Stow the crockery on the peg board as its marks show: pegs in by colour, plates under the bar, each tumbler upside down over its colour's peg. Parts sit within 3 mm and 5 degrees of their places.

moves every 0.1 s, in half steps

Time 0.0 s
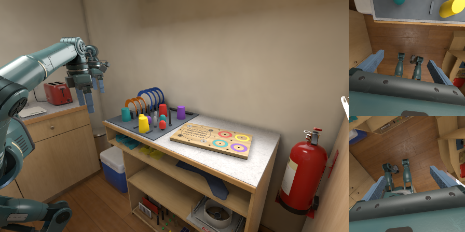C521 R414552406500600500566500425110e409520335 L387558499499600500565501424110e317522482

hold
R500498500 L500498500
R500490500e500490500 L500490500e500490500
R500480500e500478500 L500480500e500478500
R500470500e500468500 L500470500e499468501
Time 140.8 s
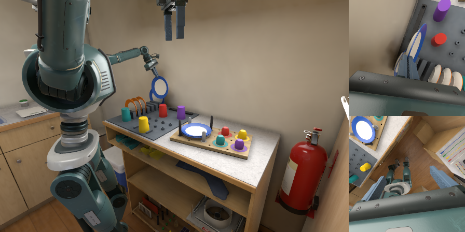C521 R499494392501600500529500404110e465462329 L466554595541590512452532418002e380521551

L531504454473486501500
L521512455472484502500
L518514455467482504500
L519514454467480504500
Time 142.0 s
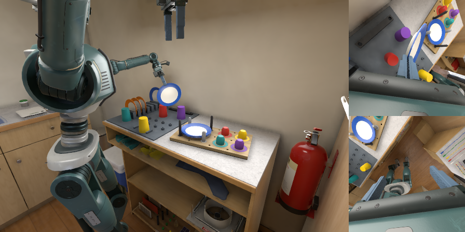C521 R499494392501600500529500404110e465462329 L483565559540585465493465407002e393530551

L537522429469480502500
L540524426469480502500
L541526422467482504500
L543526417467482504500
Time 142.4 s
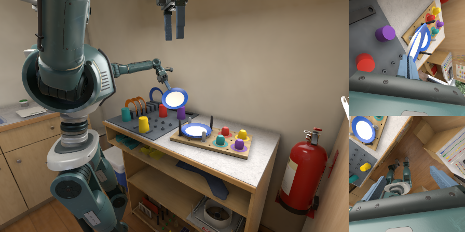C521 R499493392501600500529500404110e465462329 L491569545543577454505447416002e395535550

L546526415467482504500
L546528412467480504500e517526492
L547530410466480502500e519528490
L548530409466482502500
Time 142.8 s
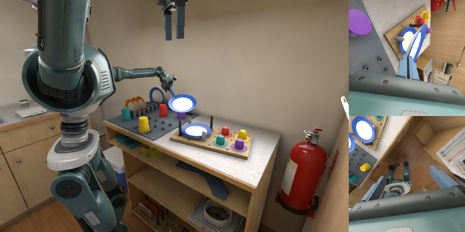C521 R499493392501600500529500404110e465462329 L500576527549566443518429432002e399541549

L550530408469482502500
L550532408470482504500
L548532409470482504500
L543532420473484501500
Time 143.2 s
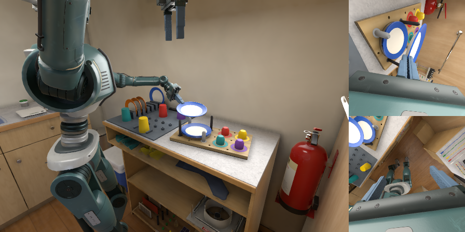C521 R499494392501600500529500404110e465462329 L511583507555554437528416453002e406550544

L534532437479488501500
L522530459486492500500
L512522480492496500500
L503514492
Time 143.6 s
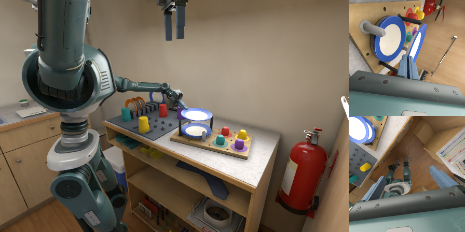C521 R499494392501600500529500404110e465462329 L516589497559547435531412464002e409557540

hold
hold
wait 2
L501502501499498499500
L501508501
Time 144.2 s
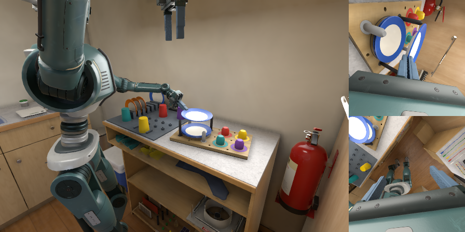C521 R499494392501600500529500404110e465462329 L516590497560547435531412465002e409558540

L499518501
L499526501499498501500
L500536500
L500542500e503514492
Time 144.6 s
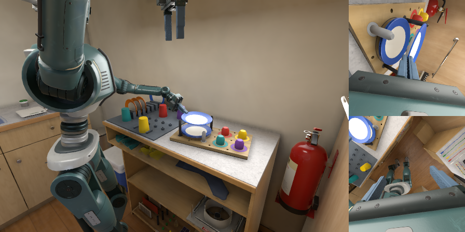C521 R499494392501600500529500404110e465462329 L516596497560547436532412466002e409560538

L500546500
L500544500
L499542499
L500538500
